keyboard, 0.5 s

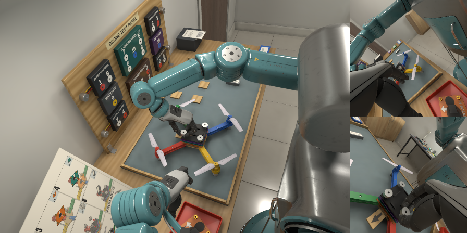R -46 669 511, 0 100 0, 99 0 -13, 14, tips 15 32 124, 24 60 125, 6 61 125. L -55 595 238, 0 100 0, -40 0 -92, 96, tips 15 12 123, 21 -104 125, 4 -106 125. Base. Camera 778, -8 75 66, 99 11 0

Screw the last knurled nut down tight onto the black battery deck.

R> d1 f9 w1 e18 x13
